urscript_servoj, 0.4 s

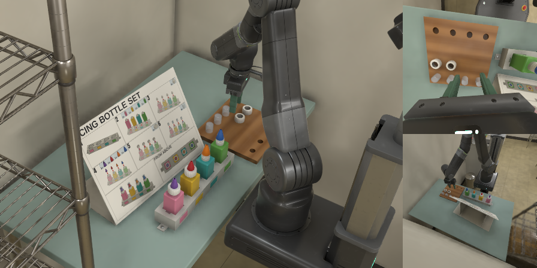R joints 36 36 99 1 46 -47, 372 -304 133, 0 1 -100, -18 98 1, 47. Torso joints 487. Base. Camera -210 1024 1242, 35 -67 -65, -86 -51 6
servoj([0.6255, 0.6221, 1.7264, 0.0115, 0.7990, -0.8138])
rq_move(147)
set_torso([0.487])
set_base([0.000, 0.000, 0.0000])

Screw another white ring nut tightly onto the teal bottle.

servoj([0.7182, 0.7907, 1.6040, 0.0022, 0.7455, -1.3280])
set_base([0.000, 0.000, 0.0001])
